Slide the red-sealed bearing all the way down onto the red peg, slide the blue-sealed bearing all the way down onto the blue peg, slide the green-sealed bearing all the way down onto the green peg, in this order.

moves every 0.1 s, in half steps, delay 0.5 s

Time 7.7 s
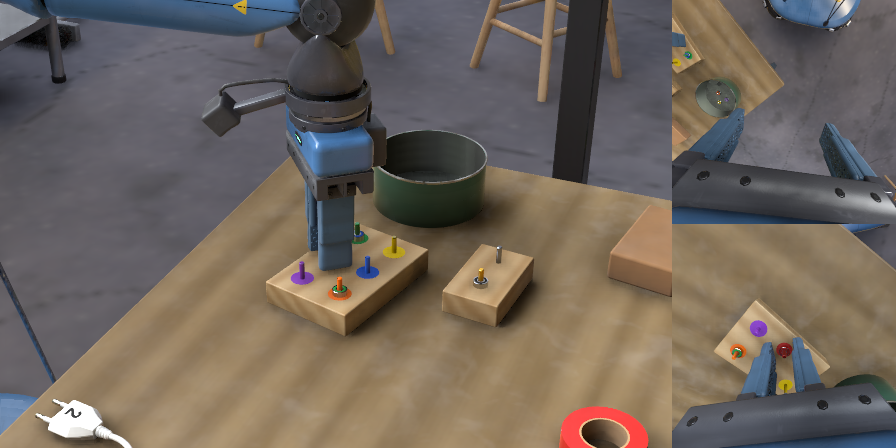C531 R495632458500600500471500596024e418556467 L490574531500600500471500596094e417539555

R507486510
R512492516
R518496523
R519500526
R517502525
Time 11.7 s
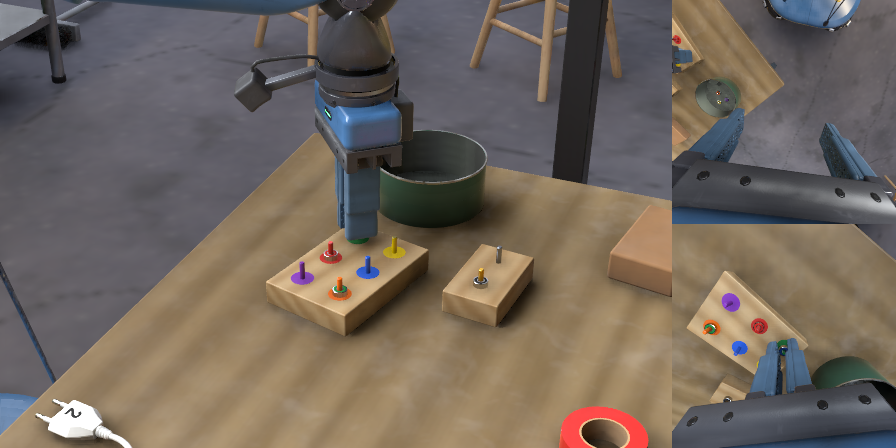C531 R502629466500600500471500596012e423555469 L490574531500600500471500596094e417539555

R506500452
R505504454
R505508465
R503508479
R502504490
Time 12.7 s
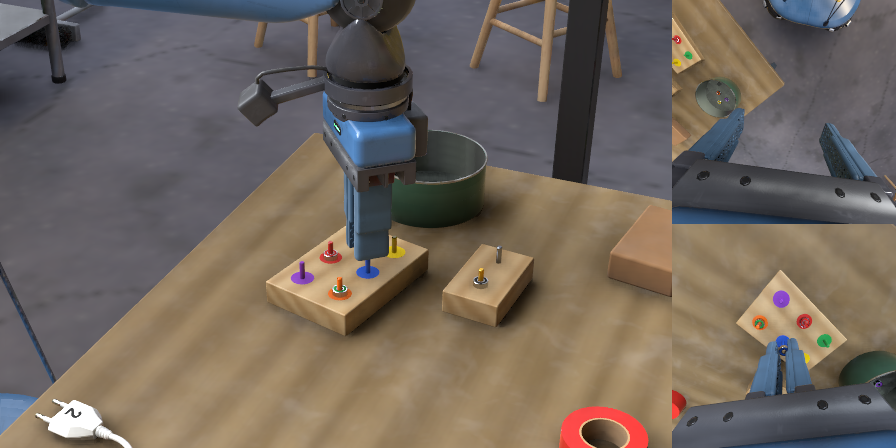C531 R504627452500600500471500596012e426554465 L490574531500600500471500596094e417539555

R500504500
R500504500
R500506500
R499506502
hold
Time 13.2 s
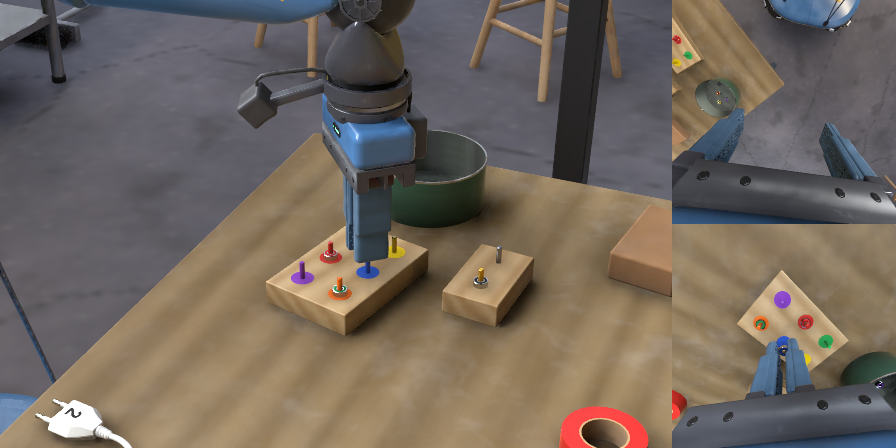C531 R503627452500600500471500596012e426554465 L490574531500600500471500596094e417539555

R500502500
hold
hold
hold
R500508500
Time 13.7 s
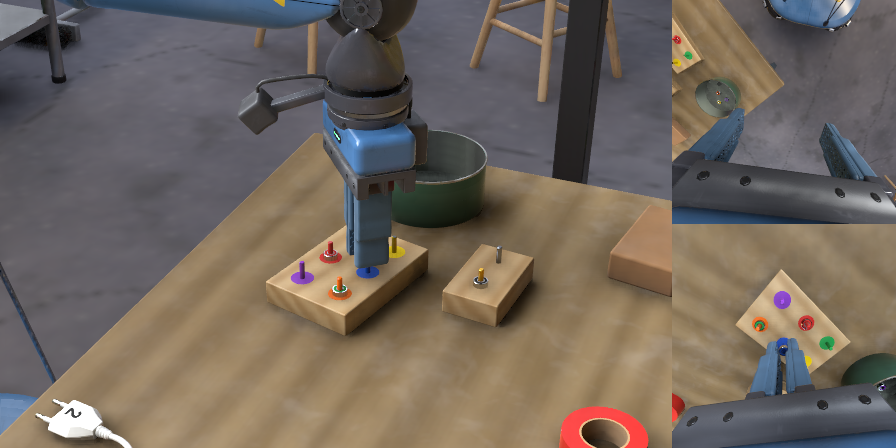C531 R503629452500600500471500596012e426554465 L490574531500600500471500596094e417539555

R500516500
R500514500
R500510500
hold
hold
R498500499500500500512
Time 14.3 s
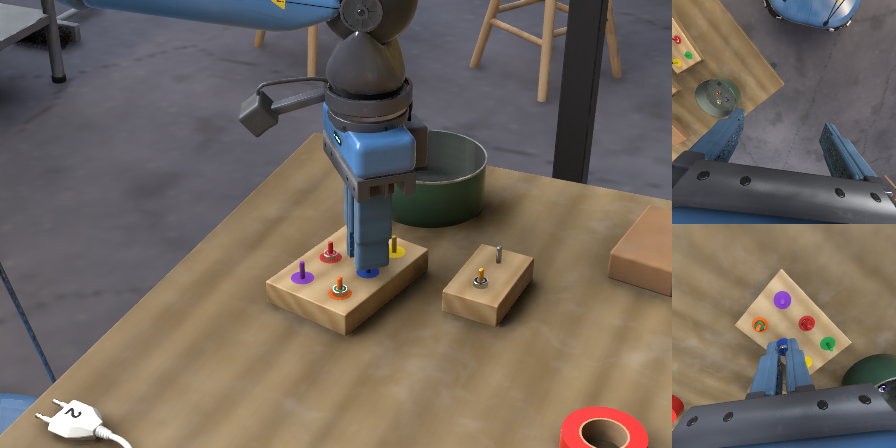C531 R504630452500600500471500596012e427553464 L490574531500600500471500596094e417539555

hold
hold
hold
hold
hold
hold
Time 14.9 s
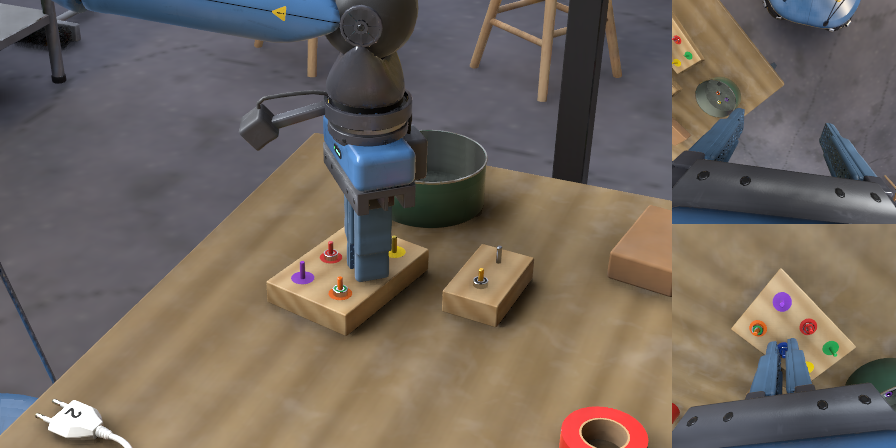C531 R504632452500600500471500596012e427553464 L490574531500600500471500596094e417539555

hold
R500492500
R500484500
R499476502
R500472500
R495478496
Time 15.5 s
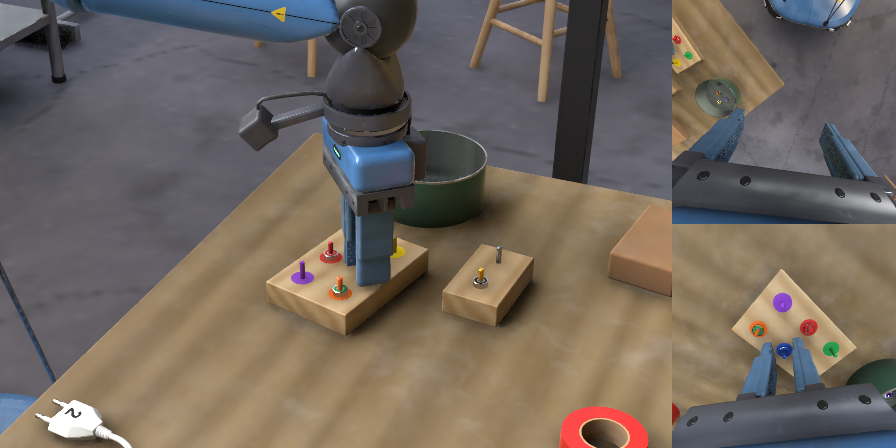C531 R503632452500600500471500596024e427553464 L490574531500600500471500596094e417539555

R491486490
R488492484
R484494477
R480498476
R480502476
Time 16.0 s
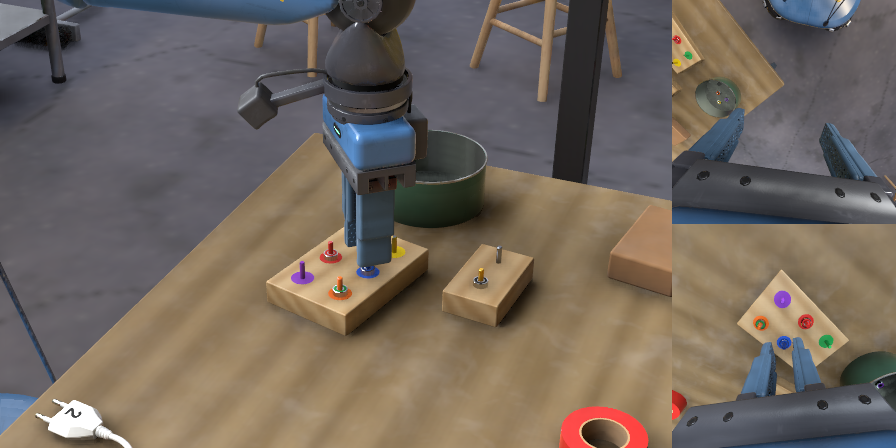C531 R503626452500600500471500596024e425554465 L490574531500600500471500596094e417539555

R485504480
R490504487
hold
R498500499
hold
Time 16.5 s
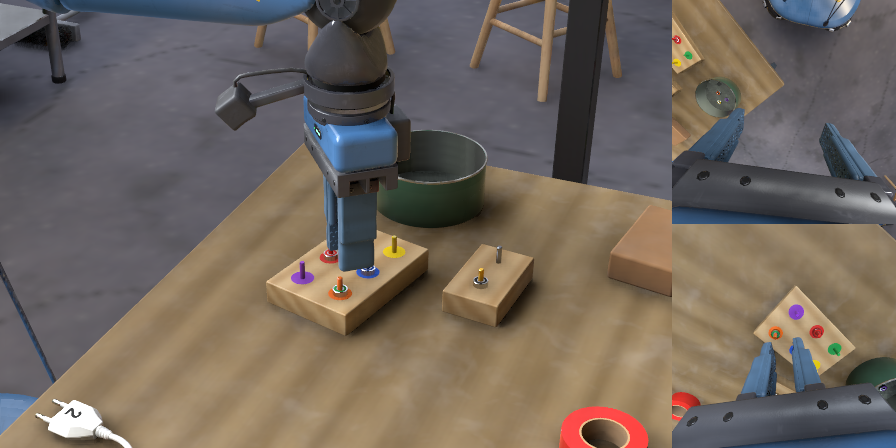C531 R499625446500600500471500596024e421555463 L490574531500600500471500596094e417539555

hold
R500506500
R500512500
R500516500
R500518500
R500516500
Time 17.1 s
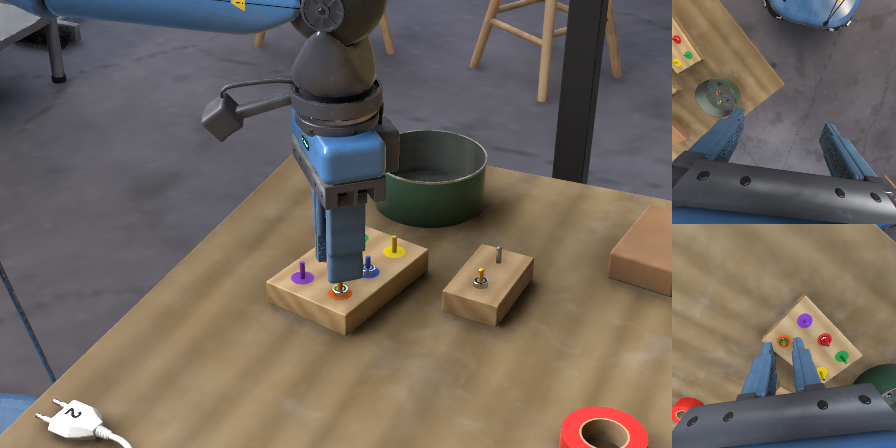C531 R497626444500600500471500596024e421555463 L490574531500600500471500596094e417539555

R500512500
R500508500
R500506500
hold
hold
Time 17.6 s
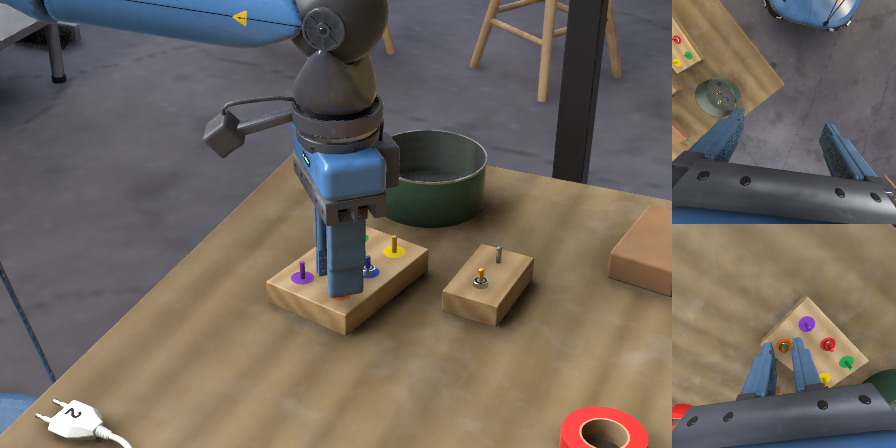C531 R497630444500600500471500596024e421555463 L490574531500600500471500596094e417539555

R500498500500500500477
hold
hold
hold
hold
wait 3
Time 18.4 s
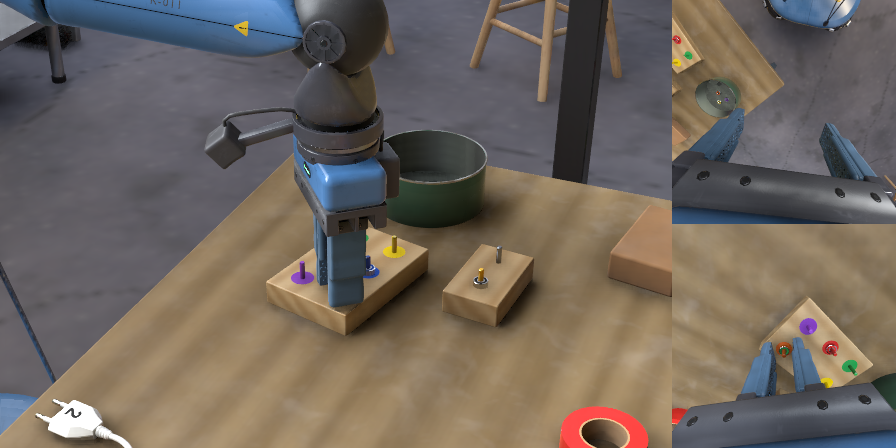C531 R498632444500600500471500596024e422555463 L490574531500600500471500596094e417539555

R500492500
R500484500
R497476501
R499474502
R499480506
R502486516
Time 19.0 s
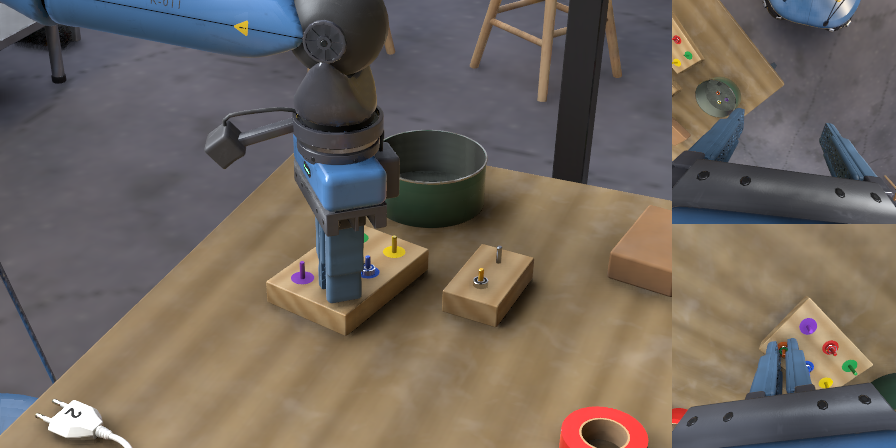C531 R498631444500600500471500596012e422555463 L490574531500600500471500596094e417539555

R507492543
R513496569
R514502581
R515506579
R511506558
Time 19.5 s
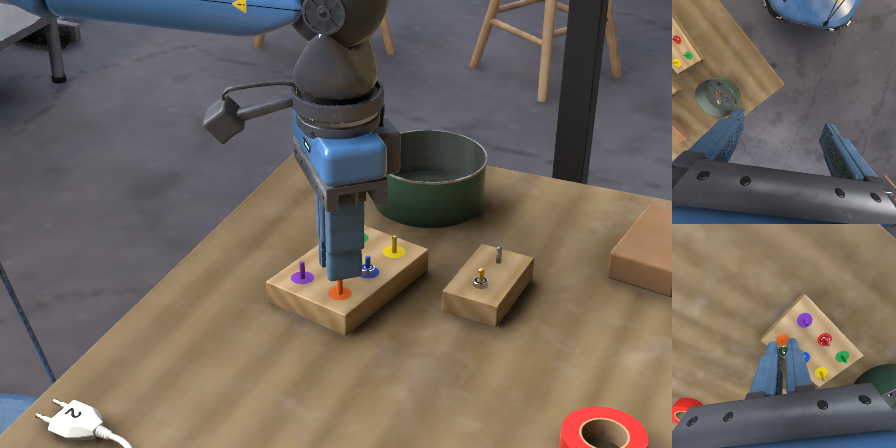C531 R498626445500600500471500596012e421555464 L490574531500600500471500596094e417539555

R506506531
R501504512
hold
hold
hold
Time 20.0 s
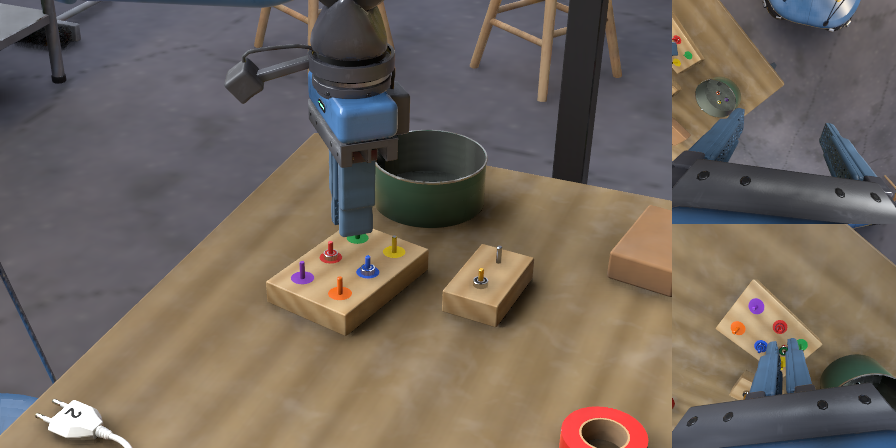C531 R501626464500600500471500596012e422555469 L490574531500600500471500596094e417539555

R500502500
R500504500
R501504498
R501504498
R500506500
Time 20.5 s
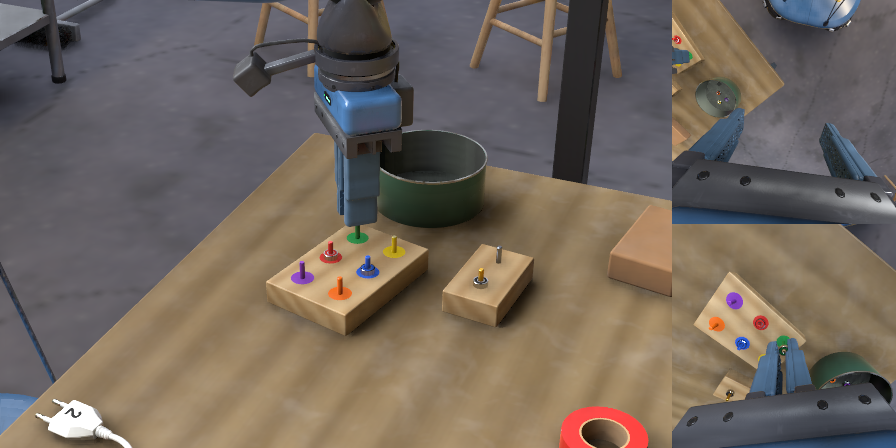C531 R501627466500600500471500596012e423555469 L490574531500600500471500596094e417539555

R500506500
R500506500
hold
hold
hold
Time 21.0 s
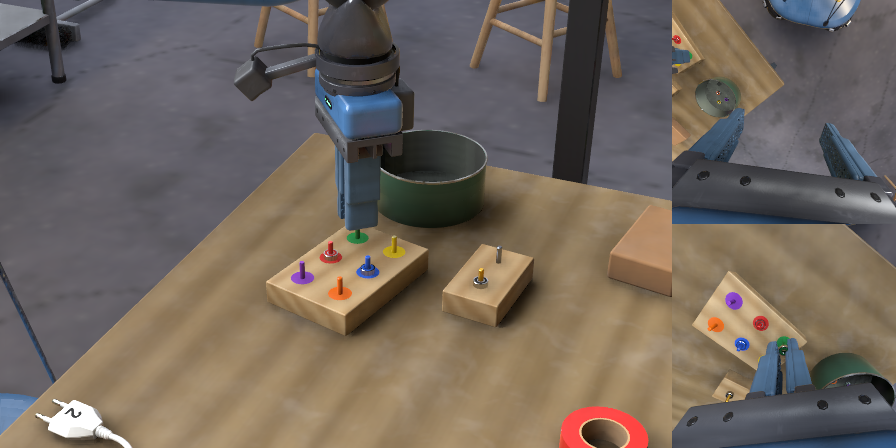C531 R502628466500600500471500596012e423555469 L490574531500600500471500596094e417539555

hold
R498508499
R498516499
R500514500
R502510501
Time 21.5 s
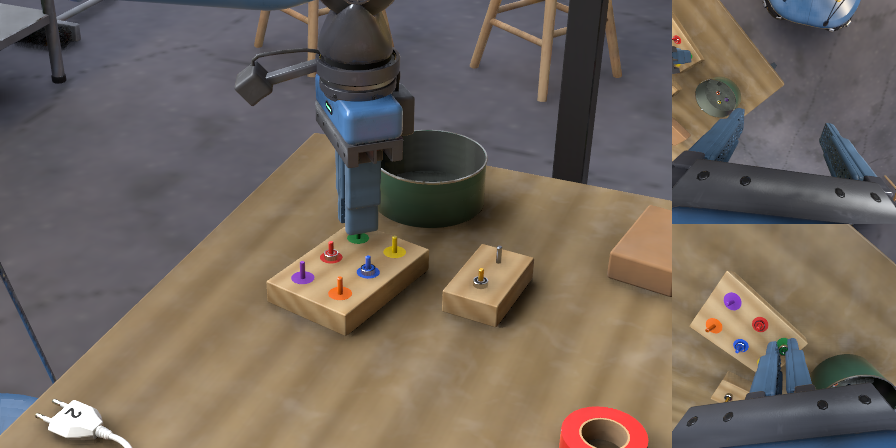C531 R502629466500600500471500596012e423555469 L490574531500600500471500596094e417539555

hold
hold
R497502501500500500512
hold
hold
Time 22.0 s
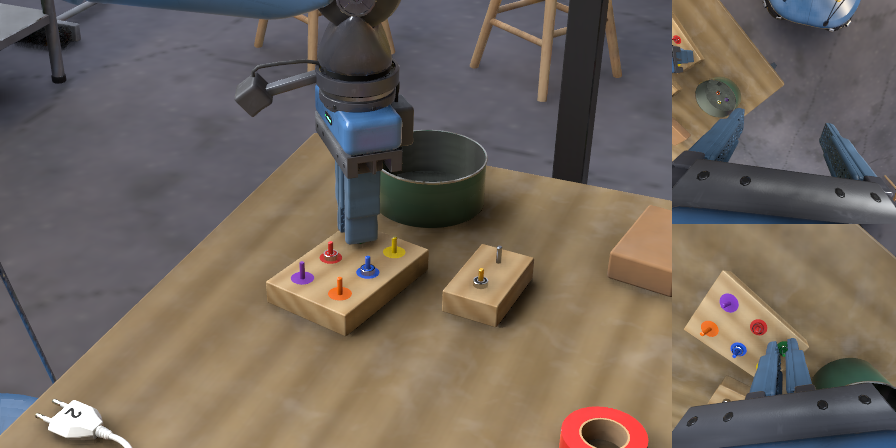C531 R502632466500600500471500596012e424555469 L490574531500600500471500596094e417539555

hold
hold
R500498500
hold
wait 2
R500490500
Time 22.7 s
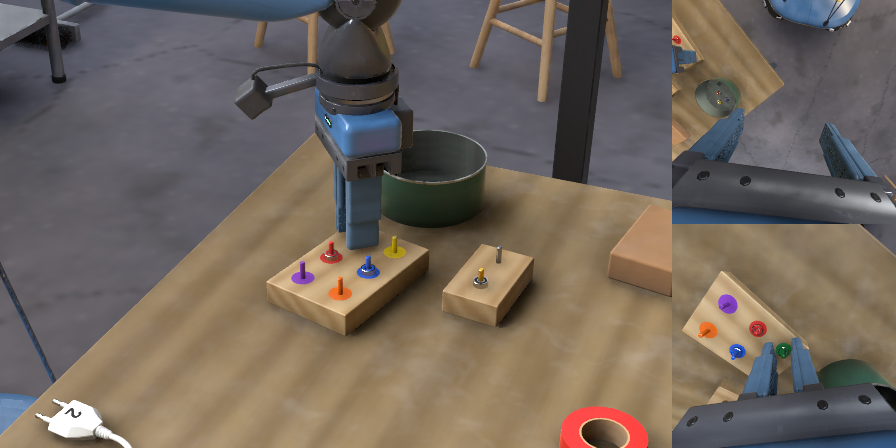C531 R502632466500600500471500596024e424555469 L490574531500600500471500596094e417539555

R500478500
R498468499
R496456498500500500536
R486440496
R476428494
R473422492
R473422492
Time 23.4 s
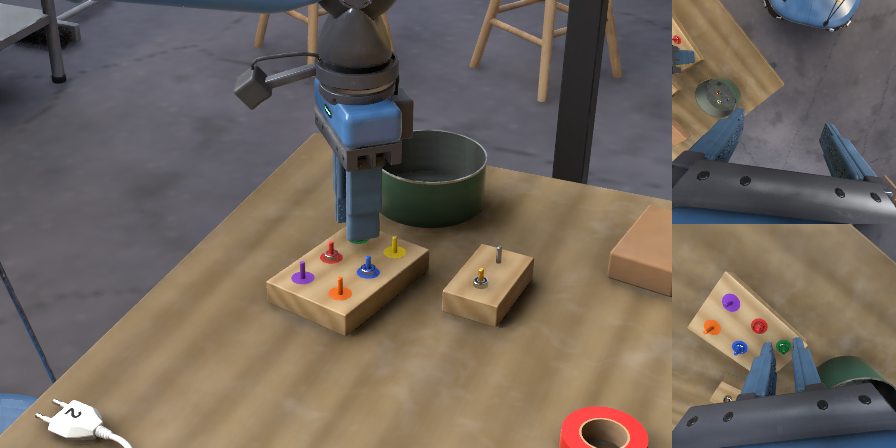C531 R501628466500600500471500596024e423555469 L490574531500600500471500596094e417539555

R476436494
R485454495
R493476497
R498492499
hold
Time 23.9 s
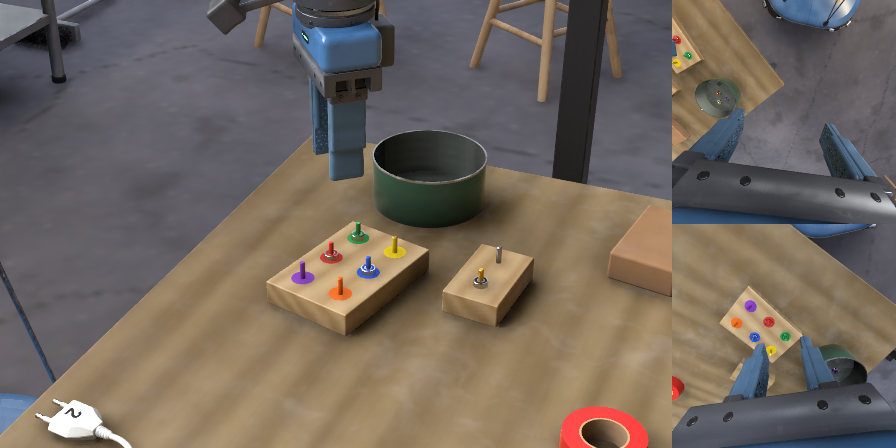C531 R496608465501600500471500596055e416557469 L490574531500600500471500596094e417539555

hold
hold
hold
hold
hold
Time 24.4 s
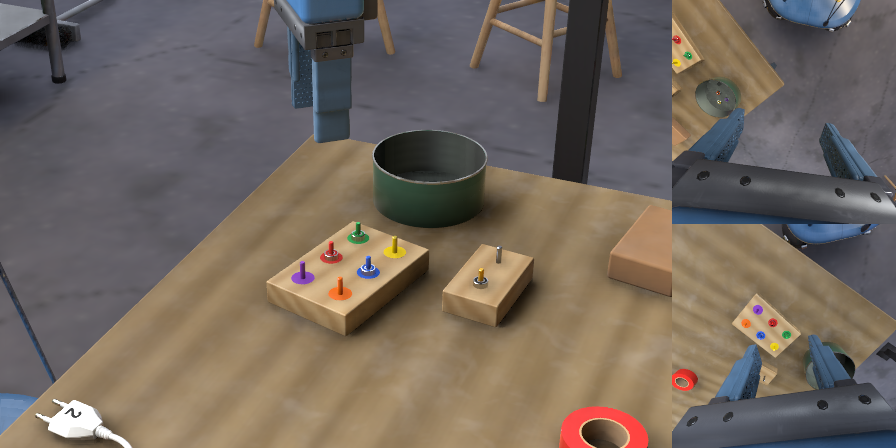C531 R494602464500600500471500596060e415557469 L490574531500600500471500596094e417539555

hold
hold
hold
hold
hold
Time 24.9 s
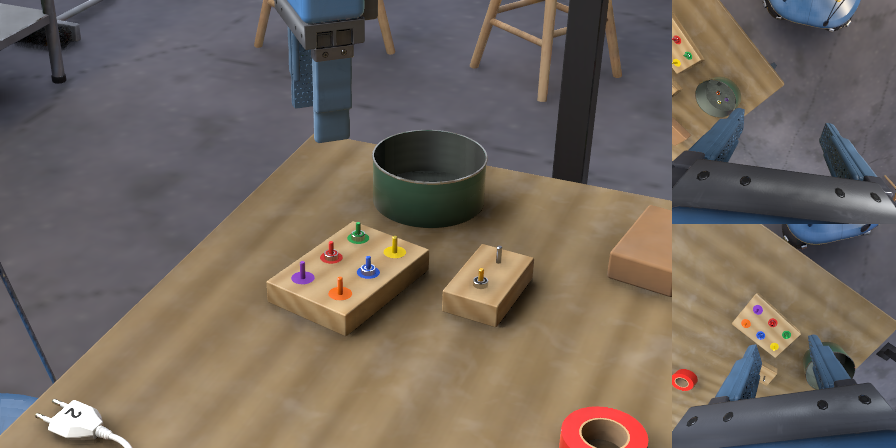C531 R494602464500600500471500596060e415557469 L490574531500600500471500596094e417539555

hold
hold
hold
hold
hold
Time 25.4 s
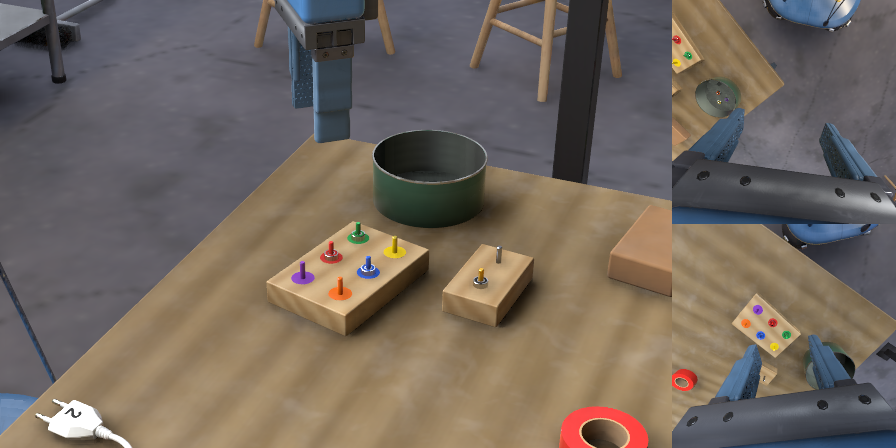C531 R494602464500600500471500596060e415557469 L490574531500600500471500596094e417539555

done
